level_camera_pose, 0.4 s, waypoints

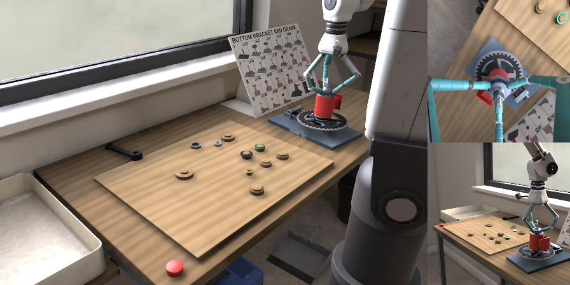R 354 413 1102, 0 100 0, -78 0 63, 36, tips 0 -25 167, 20 12 166, -22 13 167. Base. Camera 532, 0 46 89, 100 0 0
R589603526500600500422500563036t500500500i500500500m500500500 B500500500

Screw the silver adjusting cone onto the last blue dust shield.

R589603526500600500401500487043t500496500i503502500m497502500 B499500500
